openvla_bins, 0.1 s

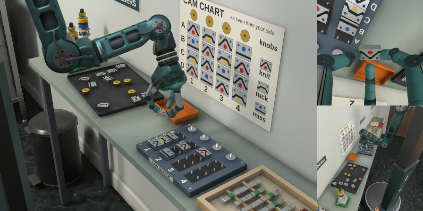R 24 8 1256, -5 78 63, -54 -55 64, 28, tips 0 -27 151, 24 14 152, -11 6 146. Base. Camera 729, -1 -87 -50

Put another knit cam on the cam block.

133 138 115 127 146 132 22 128 128 128 128 128 128 128 128 128 128 128 128
